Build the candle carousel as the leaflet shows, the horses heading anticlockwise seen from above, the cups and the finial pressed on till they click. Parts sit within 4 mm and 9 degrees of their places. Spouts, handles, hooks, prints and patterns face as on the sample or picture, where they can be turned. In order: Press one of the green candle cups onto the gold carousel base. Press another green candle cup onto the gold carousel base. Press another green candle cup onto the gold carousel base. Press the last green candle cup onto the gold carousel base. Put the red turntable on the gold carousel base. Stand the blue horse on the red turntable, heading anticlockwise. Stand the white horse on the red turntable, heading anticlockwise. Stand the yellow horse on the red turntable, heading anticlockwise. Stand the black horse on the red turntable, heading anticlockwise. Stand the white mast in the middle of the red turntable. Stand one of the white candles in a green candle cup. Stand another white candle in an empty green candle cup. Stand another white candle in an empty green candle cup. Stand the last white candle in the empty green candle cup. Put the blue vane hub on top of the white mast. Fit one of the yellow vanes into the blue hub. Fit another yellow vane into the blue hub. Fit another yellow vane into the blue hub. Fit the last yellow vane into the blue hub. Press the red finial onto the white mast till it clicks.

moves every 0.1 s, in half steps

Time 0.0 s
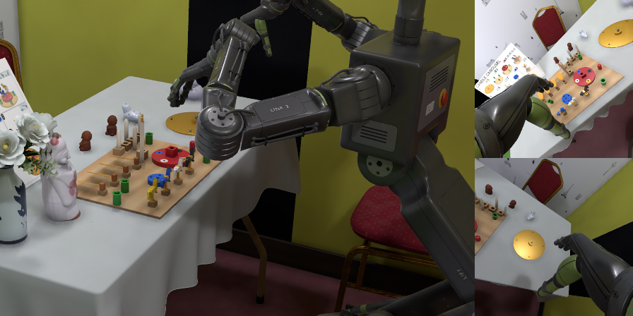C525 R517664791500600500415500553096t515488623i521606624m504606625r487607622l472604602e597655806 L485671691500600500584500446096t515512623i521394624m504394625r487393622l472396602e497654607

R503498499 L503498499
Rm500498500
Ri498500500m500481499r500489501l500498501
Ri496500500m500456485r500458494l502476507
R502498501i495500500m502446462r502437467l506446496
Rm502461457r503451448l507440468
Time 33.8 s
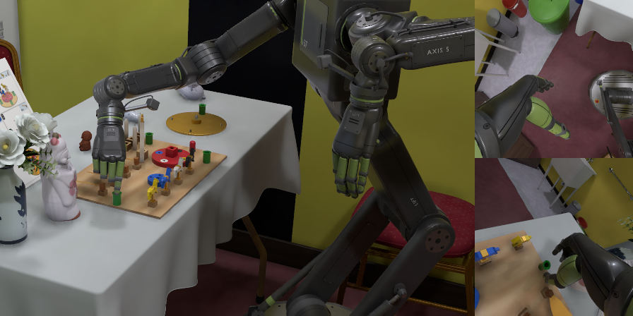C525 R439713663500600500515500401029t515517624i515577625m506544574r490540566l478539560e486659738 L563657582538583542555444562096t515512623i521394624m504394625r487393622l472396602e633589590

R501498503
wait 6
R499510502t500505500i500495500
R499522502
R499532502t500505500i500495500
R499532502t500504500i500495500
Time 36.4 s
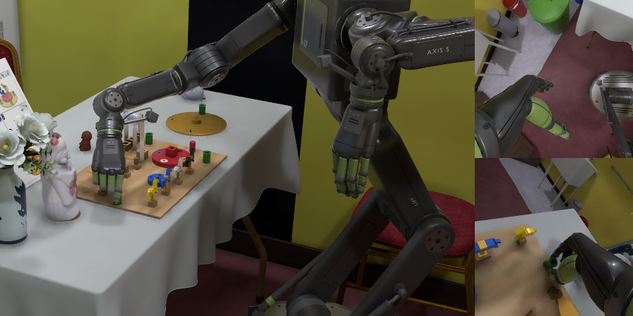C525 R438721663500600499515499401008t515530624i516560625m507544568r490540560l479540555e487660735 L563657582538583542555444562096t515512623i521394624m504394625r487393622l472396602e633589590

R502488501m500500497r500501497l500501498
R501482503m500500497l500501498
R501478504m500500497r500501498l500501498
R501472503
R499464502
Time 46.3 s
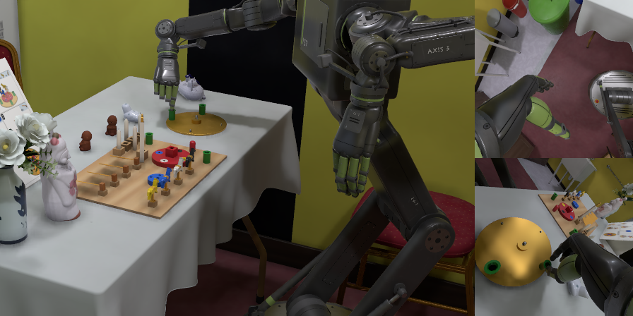C525 R460715806500600500509500400004t515532624i516559626m506544574r490540566l479539559e522643814 L563656583538583542555444562096t515512623i521394624m504394625r487393622l472396602e633589590

Rt500504500i501494500
Rt500504500i501494499
Rt500504500
Rt500504500
R500500500t500504500i500499500
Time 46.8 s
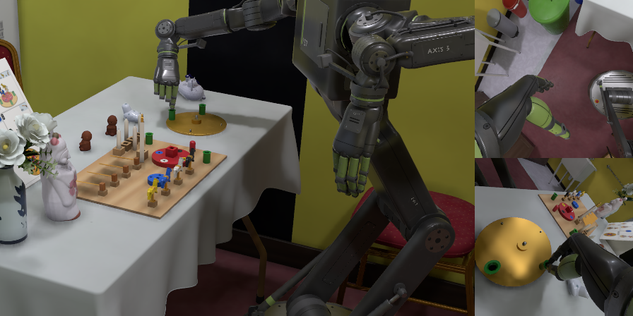C525 R460715806500600500509500400000t515537624i517551625m506544574r490540566l479539559e522643814 L563656583538583542555444562096t515512623i521394624m504394625r487393622l472396602e633589590

R500504500t500504500
R498508499t500505500
R499510497t500503499i500497499
R501510498t501510496i502489496m500500498r500500498l500500499
R503514499t502518492i503481492m500500497r500500497l500500497
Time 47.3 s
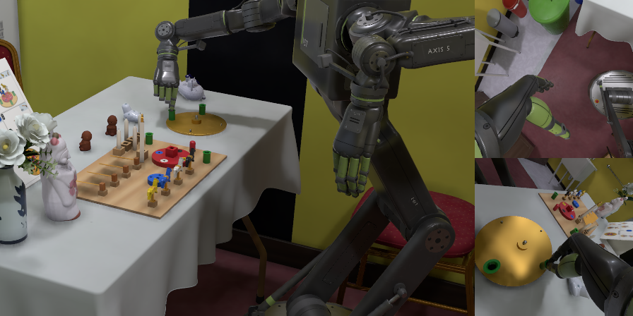C525 R460716806500600500509500400000t515539624i517551625m506544574r490540566l479539559e521644813 L563656582538583542555444562096t515512623i521394624m504394625r487393622l472396602e633589590

R502516501t503522490i504479490m500500497r500500497l501500497
R503520499t502522491m500500497r500500497
R503524499m500500497r500500497l501501498
R501528498m500500497l500500498
R501534498m500500497r500500497l500500498
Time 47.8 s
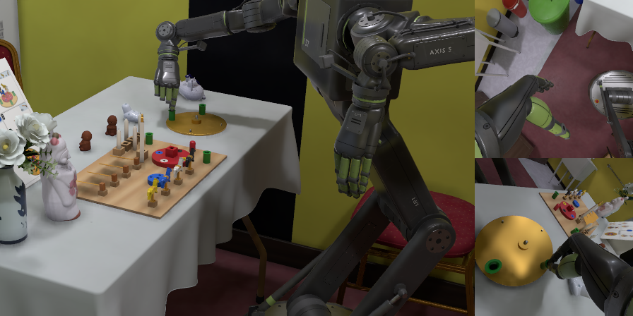C525 R460716806499600500509500400000t514540624i517549625m506544569r490540561l479540555e521645813 L564657582537583542555444562096t515512623i521394624m504394625r487393622l472396602e633589590

R501538498m500500497l500500498
R495504502m500500497r500501497l500501498
Rm500500497l500501498
Rr500501498
R500504500m500501498r500501499l500501499
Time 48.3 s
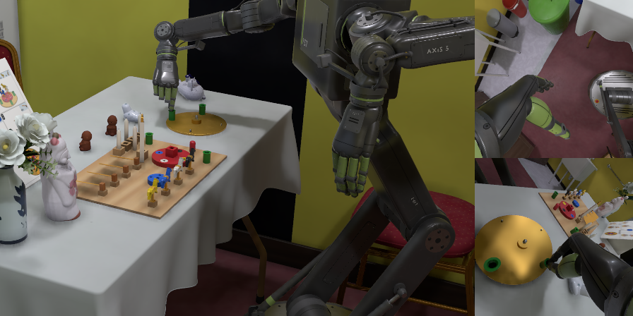C525 R460716806500600500509500400000t515541624i517550625m506544564r490541557l478541552e520645812 L563656583538583542555444562096t515512623i521394624m504394625r487393622l472396602e633589590

hold
Rr500501499
hold
R498500499t503515493i503485493m500500501r500501500
R498494499t501497499i500504500m500499505r500499504l501499503
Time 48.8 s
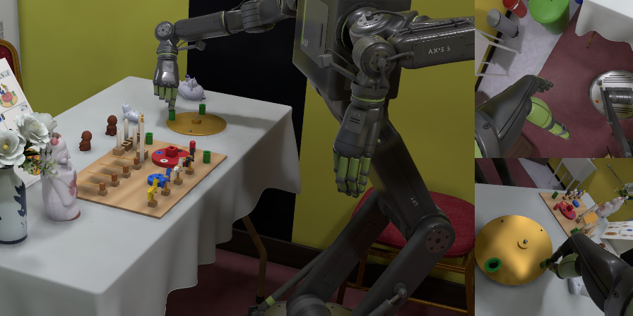C525 R460716806500600500509500400000t514541624i517550625m506545563r490542556l478541551e521645812 L564656582537583542555444562096t515512623i521394624m504394625r487393622l472396602e633589590

R498484499t501480501i499523502m500501507r500498508l501498507
R500472500t501475501i499527501m500499509r500499505
R500464494i498522500r500500503l500499504
R497462484502498501500i499510499m500499504r500500502
R494462468502490501500t500498500l500500502
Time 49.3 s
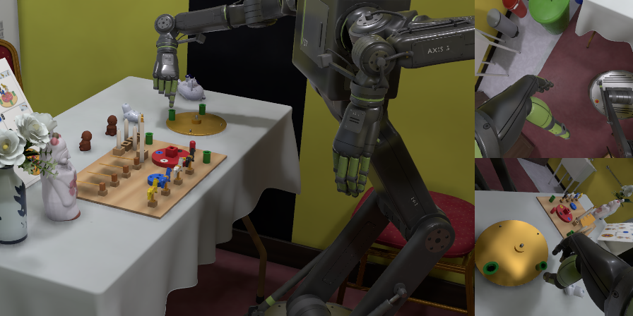C525 R459710805499600501510501400029t515516624i515578626m506544574r490540564l479539558e522641815 L563656583538583542555444562096t515512623i521394624m504394625r487393622l472396602e633589590

R495464454500480500500i500501500r500500502
R495468446498472499500i500499500
R498472444498466499500
R500478443500464500500
R503482442500464500500
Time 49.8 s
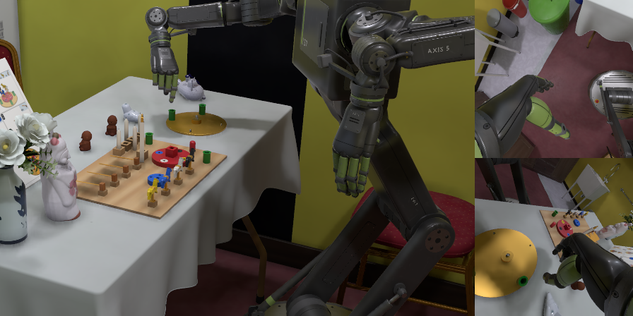C525 R459702793499600500532500405029t515516624i515578626m506544574r490540566l479539560e519641814 L563656583538583542555444562096t515512623i521394624m504394625r487393622l472396602e633589590

R505484442500464500500t500501500i500499500
R503488442500464500500
R501494441501464498500
R497498442501464498500
R490504444498466499500
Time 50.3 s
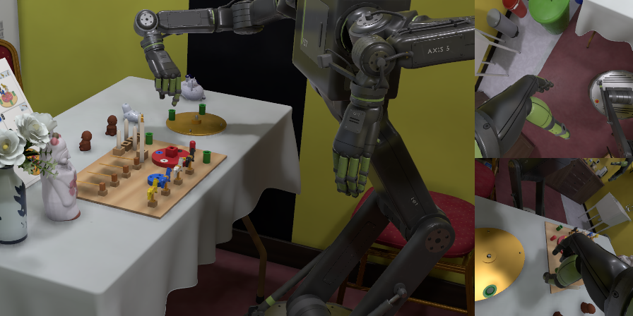C525 R460699777499600501562501422028t515517625i515577626m506544574r490540566l479539560e512646807 L563656582538583542555444562096t515512623i521394624m504394625r487393622l472396602e633589590

R483510446498466499500e453510463
R477514450500464500500e446500460
R471518454500464500500e445494458
R470526458500466500500e444494453
R469532462500466500500e448502447
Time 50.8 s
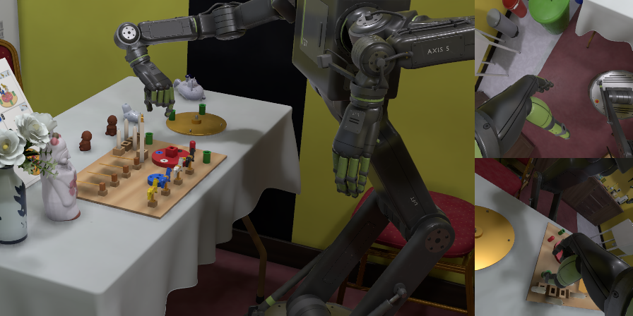C525 R453704762500600500586500449028t515517625i515577626m506544574r490540566l479539560e498646796 L563656582538583542555444562096t515512623i521394624m504394625r487393622l472396602e633589590

R470538469500472500500
R478540478502482501500
R486534487502490501500
R493526496
R498516499
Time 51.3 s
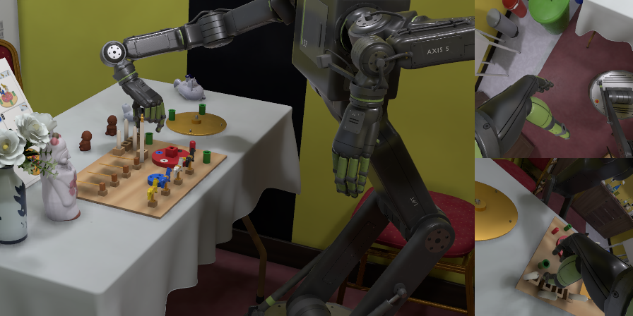C525 R448714757500600500593500463028t515517625i515577626m506544574r490540566l479539560e491649785 L563657582538583542555444562096t515512623i521394624m504394625r487393622l472396602e633589590

hold
hold
hold
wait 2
R501498503
hold
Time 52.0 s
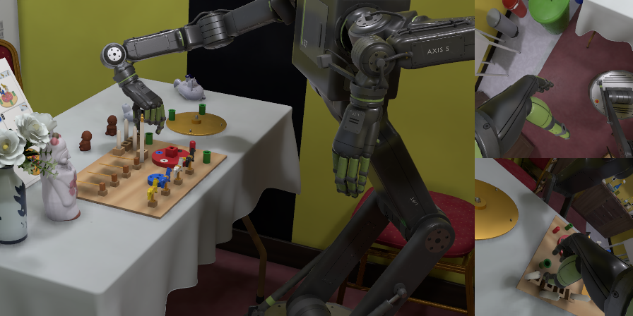C525 R448715757500600500593500463028t515517625i515577626m506544574r490540566l479539560e491650784 L563656582538583542555444562096t515512623i521394624m504394625r487393622l472396602e633589590

hold
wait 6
R502508501498500499500t500505500i500494500
R504520501
R502526501t500505500i500494500
R501526503t500505500i500494500
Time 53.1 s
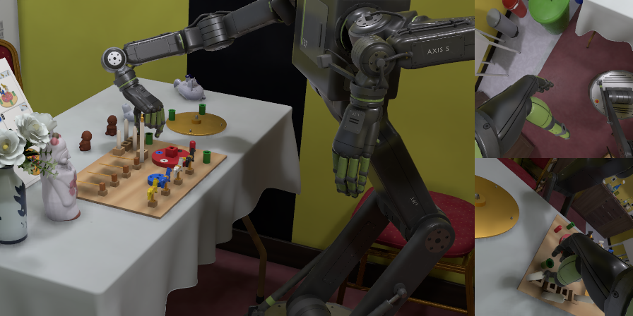C525 R448718757500600499593500463021t515522625i515571626m506544574r490540566l479539560e491651783 L563656582538583542555444562096t515512623i521394624m504394625r487393622l472396602e633589590

R502518501t500504500i500494500
R504518501t500504500i500494500
Ri500494500
Rt499505500i500494500
Ri501493500
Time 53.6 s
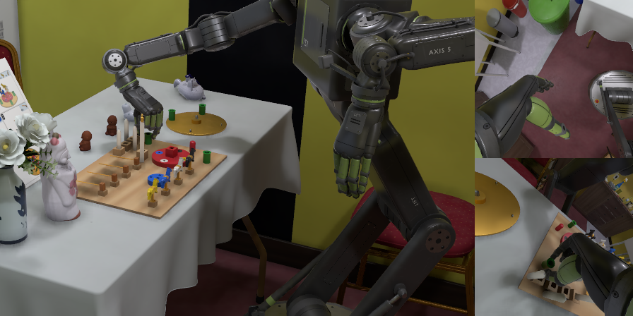C525 R448719757498600500593502463014t515524625i515562626m506544574r490540566l479539560e491651783 L564657582537583542555444562096t515512623i521394624m504394625r487393622l472396602e633589590

Rt500505500i501493500
Rt500501500i501493500
Rt500504499i501496498
Rt500511498i501490496m500500498r500500499l500500498
Rt501517496i503486493m500500497r500500497
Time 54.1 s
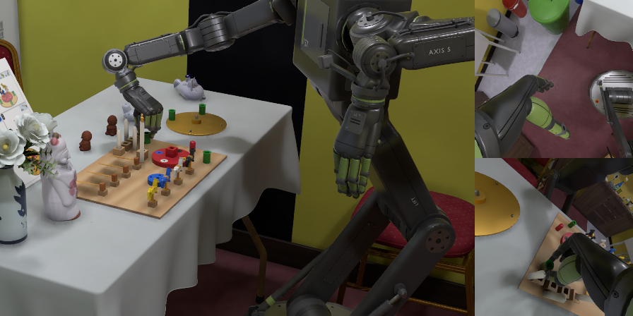C525 R448719757498600500593502463011t515524624i516555625m506544574r490540565l479539559e491651783 L564657582537583542555444562096t515512623i521394624m504394625r487393622l472396602e633589590

R504516501t501521495i503483493m500500497l501500497
R504514501t501522494i503483492m500500497r500500497
R504512501m500500497r500500497l501501497
R504506501i503483492m500500497
R504498499t502522494m500500497r499500497l500500498
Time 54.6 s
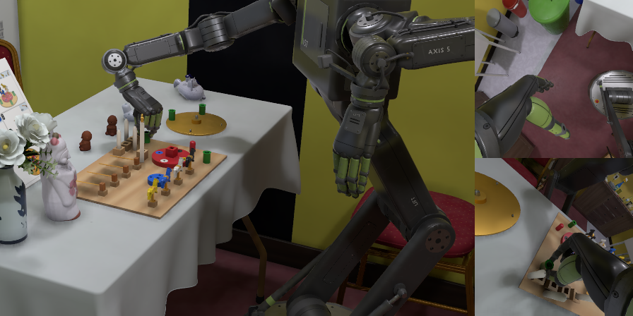C525 R448719757498600500593502463009t515525624i518553625m507544569r491540561l479540555e491651783 L563657582538583542555444562096t515512623i521394624m504394625r487393622l472396602e633589590

R504488499m500500497l500500498
R502476501m500500497r500501497l500500498
R499464502t505514497i498488495m500500497l500501498
R501458503t506509499i497492497m500500497r500501498l500501498
R505460504i498492497m500501498r499501499
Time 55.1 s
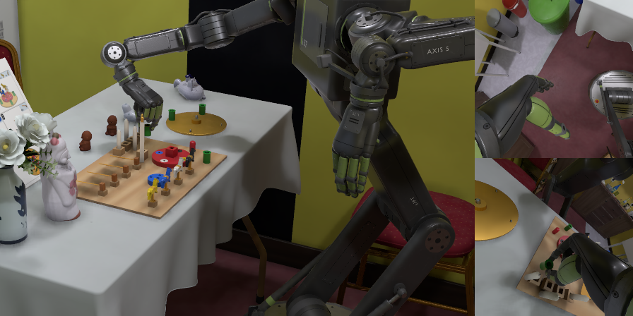C525 R448713757500600500593500463009t515526624i517555625m507544564r490541557l479541552e491649785 L563656582538583542555444562096t515512623i521394624m504394625r487393622l472396602e633589590

R510468508i500492497l500501499e506480525
R524476517t501510498r500502499e514476539
R537482527498502499500e529480550
R554492541498504499500e545484560
R565502552500504500500
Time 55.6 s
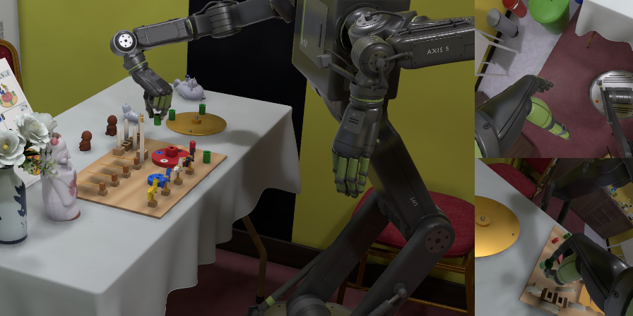C525 R456707763500600499592500462009t517526625i516555625m507545563r490543556l478542551e498644797 L563656582538583542555444562096t515512623i521394624m504394625r487393622l472396602e633589590

R571506564500504500500
R572510569500506500500t499509498
R565514562
R557520551498504499500
R540526537
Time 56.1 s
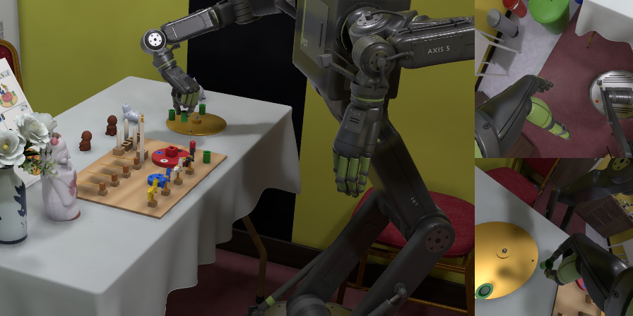C525 R474711779499600499591500458009t516526625i516555625m507545563r490543556l478542551e513637812 L563656583538583542555444562096t515512623i521394624m504394625r487393622l472396602e633589590

R528528524500500500500
R514528513
R506522506
R502512501
hold
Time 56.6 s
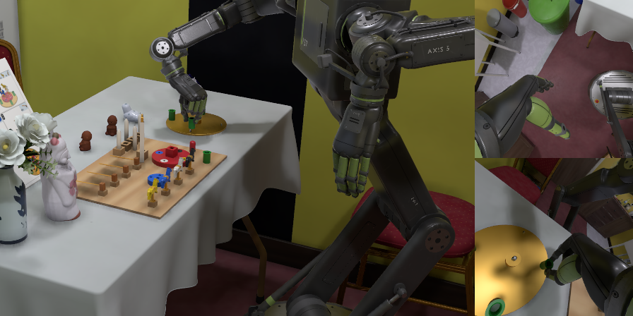C525 R478717783499600499591500458009t516526625i516555625m507545563r490543556l478542551e516637813 L563656582538583542555444562096t515512623i521394624m504394625r487393622l472396602e633589590

hold
hold
hold
hold
R497498497
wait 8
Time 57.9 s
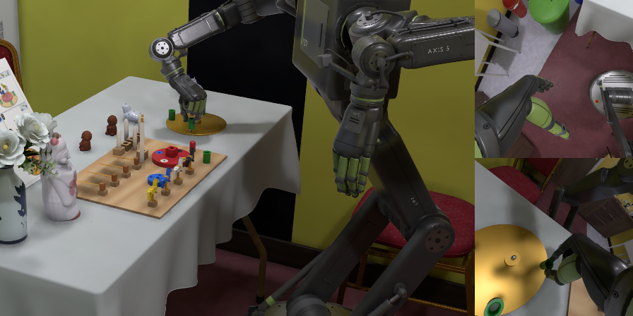C525 R477717783499600499591500458009t516526625i516555625m507545563r490543556l478542551e515637813 L563656582538583542555444562096t515512623i521394624m504394625r487393622l472396602e633589590

R501500498499500502500
R499500496501500504500
R498502495501500504500
R499506497
R499510497501500503500
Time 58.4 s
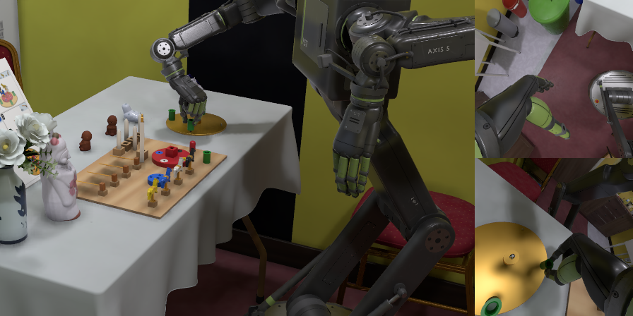C525 R477718782497600499591503458009t516526625i516555625m507545563r490543556l478542551e516637814 L563656582538583542555444562096t515512623i521394624m504394625r487393622l472396602e633589590

R500510500
R500510500500500500500
R500510500t499509498
R500510500
R500512500t500511497i502489496
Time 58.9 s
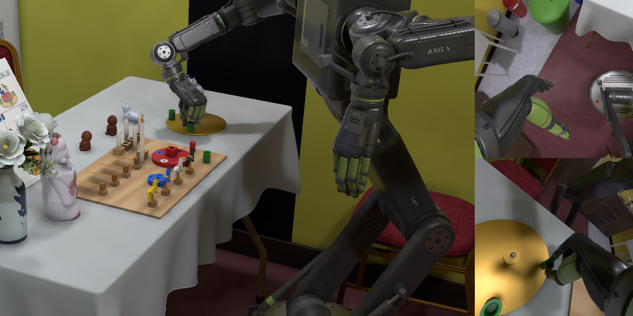C525 R477720782496600499590503458009t515526625i516555625m507545563r490543556l478542551e516638813 L563656582538583542555444562096t515512623i521394624m504394625r487393622l472396602e633589590

R500496500t501513496i502487495
Rt503513497
Rt504513497
Rt505512498i502488496
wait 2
R501498504t503506498i501493497
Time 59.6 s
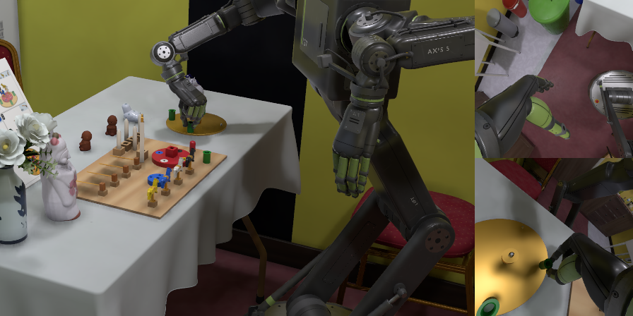C525 R477720781496600499591503458005t513529624i516553625m507545563r490543556l478542551e516638813 L563656582538583542555444562096t515512623i521394624m504394625r487393622l472396602e633589590

Rt500501500i500500499
Rt500498500i500502500
Rt500496500i499504500
Rt502492500i499514500m500500502r500499502l500499501
Rt503483499i499524499m500498504r500498504l501498503
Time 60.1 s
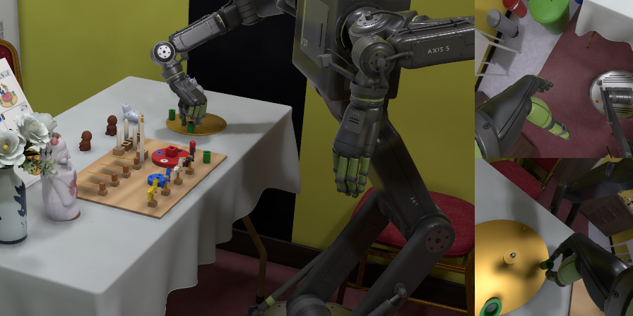C525 R477720782496600499590503458018t513522624i516564625m507545564r490542557l478541552e516638813 L563656582538583542555444562096t515512623i521394624m504394625r487393622l472396602e633589590

Rt502488500i499518500m500499507r500497505l501498505
Rt502497500i500508500m500500506r500499506l500500504
Rt501504501m500500506l500500502
Rr500500504l500500502
Rt500502500m500500503
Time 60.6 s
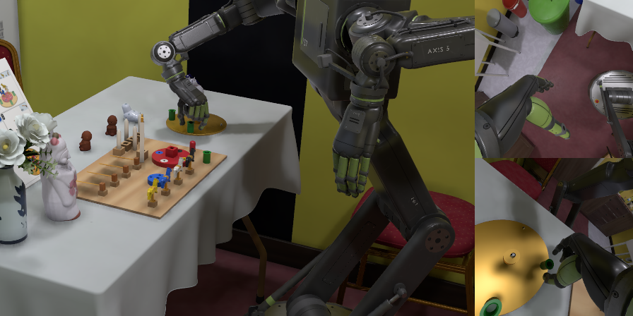C525 R477720782496600499590503458029t515516625i515577625m507543573r490540565l478540557e516638813 L563656582538583542555444562096t515512623i521394624m504394625r487393622l472396602e633589590

R500496500l500500502
R500494500r500500501
R500490500
R498482499l501500501
R498470499
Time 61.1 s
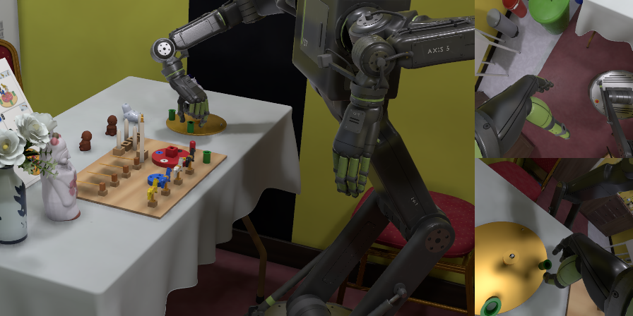C525 R477717782496600499590503458028t515517624i515577625m507544574r490540566l479540559e516637814 L563656582538583542555444562096t515512623i521394624m504394625r487393622l472396602e633589590

R501462496l500499501
R503462491500502500500
R505462479500508500500
R506460464501516498500
R509462450499526497500
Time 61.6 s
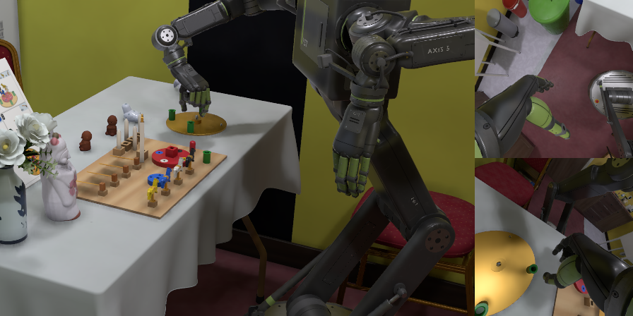C525 R478706776496600500587503450028t515517624i515577625m507544574r490540566l478539560e517632816 L563656582538583542555444562096t515512623i521394624m504394625r487393622l472396602e633589590

R509470442499532497500
R508478439501536498500
R505484436500538500500
R503492436498538499500
R501498435498536499500
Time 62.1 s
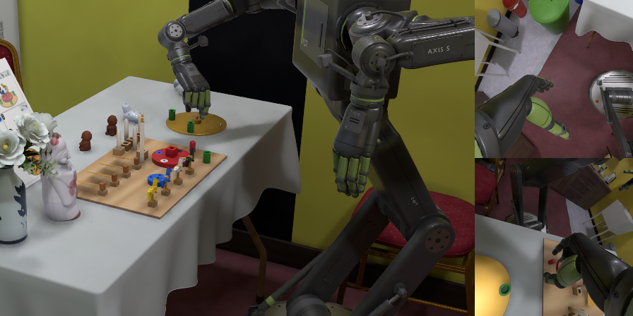C525 R480702761498600501568502426028t515517624i515577625m507544574r490540566l478539560e519630817 L563656582538583542555444562096t515512623i521394624m504394625r487393622l472396602e633589590

R499504434498536499500
R501510435499538497500
R505514436499538497500
R509514437498536499500
R517516438498536499500
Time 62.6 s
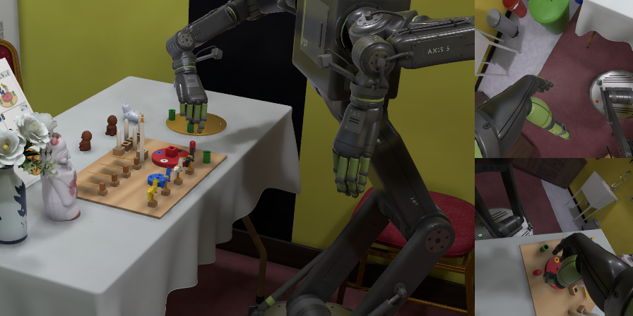C525 R482705742500600501536501407028t515517624i515577625m507544574r490540566l478539560e518635815 L563656582538583542555444562096t515512623i521394624m504394625r487393622l472396602e633589590

R528516444498536499500
R532518450497532501500
R531524460497522501500
R522528472498512499500
R511526485500506500500
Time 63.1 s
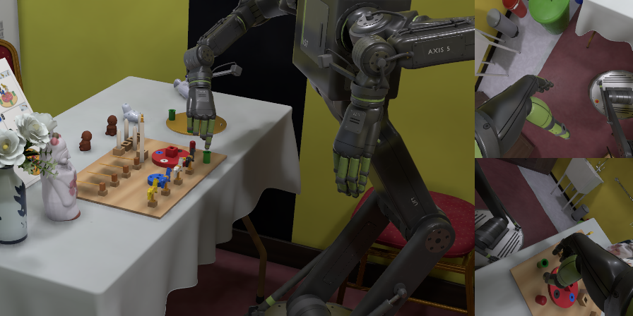C525 R489711731500600500516500401028t515517624i515577625m507544574r490540566l478539560e520639815 L563656582538583542555444562096t515512623i521394624m504394625r487393622l472396602e633589590

R506520496
R500510500
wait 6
R499500502
hold
hold
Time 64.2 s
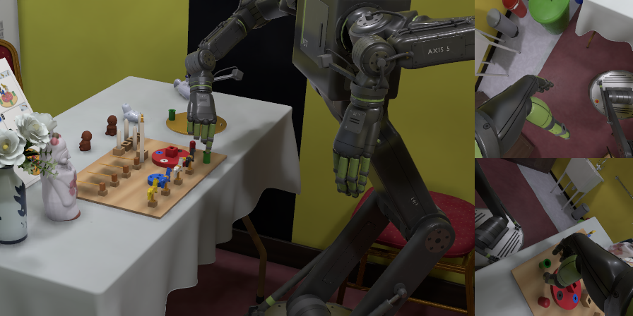C525 R490714731500600500515500401028t515517624i515577625m507544574r490540566l478539560e520640814 L563656582538583542555444562096t515512623i521394624m504394625r487393622l472396602e633589590

hold
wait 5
R498510499t500505500i500496500e494500498
R501520498499500497500
R501528498t500505500i500496500
R500530500t500504500i500496500
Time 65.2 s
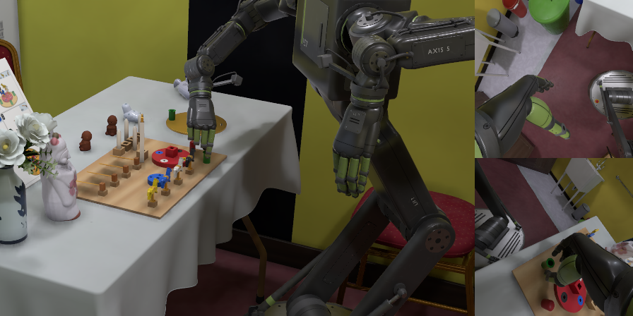C525 R490718730501600500515499401021t515522624i515572625m507544574r490540566l478539560e519642813 L563656582538583542555444562096t515512623i521394624m504394625r487393622l472396602e633589590

R500522500t500504500
R500512500t500504500i500496500
Rt500504500i500497500
Rt500504500i500497500
Rt500504500i500497500
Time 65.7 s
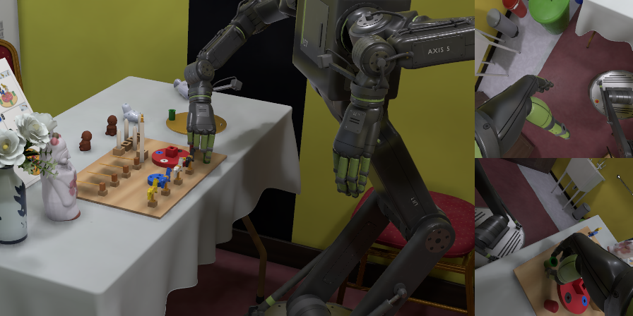C525 R490721730501600500515499401013t515528624i515567625m507544574r490540566l478539560e519644812 L563656582538583542555444562096t515512623i521394624m504394625r487393622l472396602e633589590

Rt500504500i500497500
Rt500504500i500496500
Rt500504500
Rt500501500i499500500
Rt500506498i500495498m500500499r500500499l501500499
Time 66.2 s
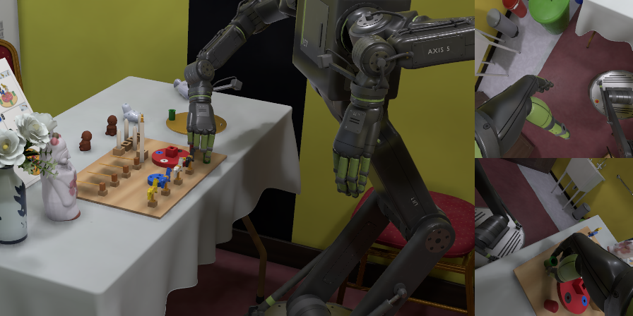C525 R490721730501600500515499401008t515531625i515565625m507544574r490540566l478539560e519644812 L563656582538583542555444562096t515512623i521394624m504394625r487393622l472396602e633589590

Rt501510497i502490497m500500497r500500497l501500497
Rt501513496i502487496
Rt501515495i502486496m500500497r500500497l501500497
R500498500t501516494i502485495m500500497r500500497l501501497
R500496500i503484495m500500497
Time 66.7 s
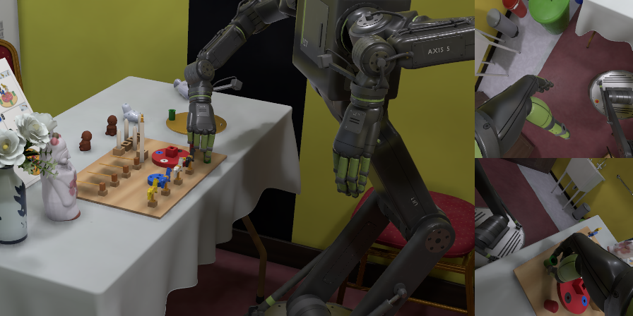C525 R490721730501600500515499401005t515534624i515563625m507544570r491540561l479540555e519644812 L563656582538583542555444562096t515512623i521394624m504394625r487393622l472396602e633589590

R500490500m500500497r500500497l500500498
R498484499m500500497l500500498
R497478501m500500497r499500497l500500498
R499472502
R500466500m500500497r500501498l500501499
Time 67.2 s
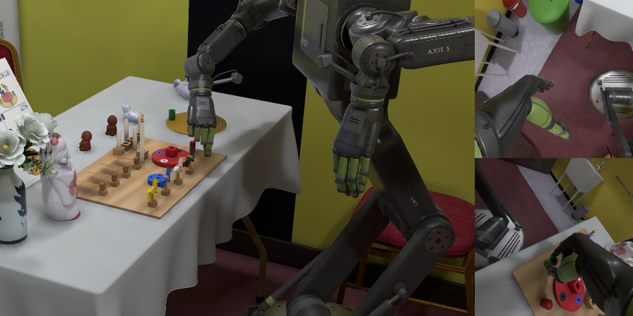C525 R490715731501600500515499401005t515534623i516563625m507544565r490540558l479540552e519641814 L563656582538583542555444562096t515512623i521394624m504394625r487393622l472396602e633589590

R500462500
R500460506
R502462518t502515495m500501499r499501499l500501499
R509468537
R515474556
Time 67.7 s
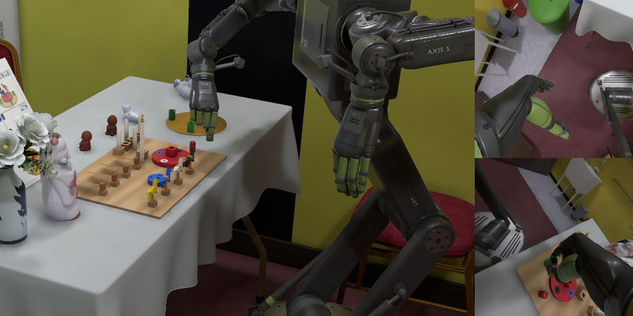C525 R491706736501600500515500401006t515534623i516563625m507545563r490542556l478542551e521632818 L563656582538583542555444562096t515512623i521394624m504394625r487393622l472396602e633589590

R517486580500496500500r500502499
R518500595498492499500
R516516603498488499500
R513526606500486500500
R510528607500484500500
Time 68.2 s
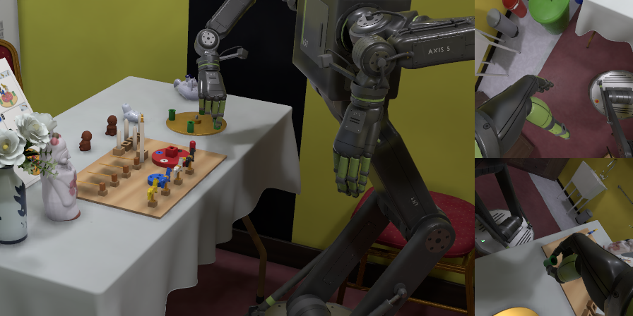C525 R495708759501600499522499402006t515534623i516563625m507545563r490543556l478542551e527612822 L564656582537583542555444562096t515512623i521394624m504394625r487393622l472396602e633589590

R509524609499484497500
R508516608498486499500
R508510606500488500500
R507508597500492500500
R507508585
